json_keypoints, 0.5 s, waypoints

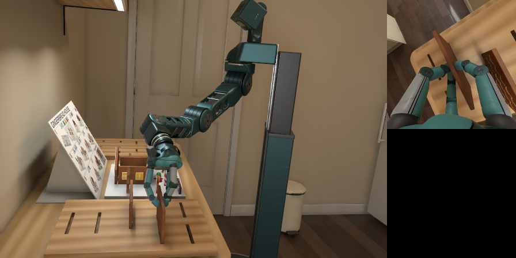R 243 687 99, -12 49 -86, 71 -56 -42, 3, tips 0 -6 152, 14 8 153, -6 4 152. Base. Camera 64 1557 513, 12 -97 -22, -99 -14 7
{"arm": {"points": [257.7, 627.7, 202.8, 234.8, 692.9, 104.1, 251.1, 680.1, 94.5], "thumb": [0.0, -6.3, 152.4], "index": [13.7, 7.9, 153.2], "middle": [-6.1, 3.5, 151.6]}, "base": [0.0, 0.0, 0.000]}

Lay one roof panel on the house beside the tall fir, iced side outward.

{"arm": {"points": [233.8, 619.7, 268.9, 233.0, 681.7, 165.4, 255.9, 675.5, 164.2], "thumb": [0.0, 9.2, 143.2], "index": [-7.8, -4.8, 140.3], "middle": [10.9, -5.9, 139.1]}}
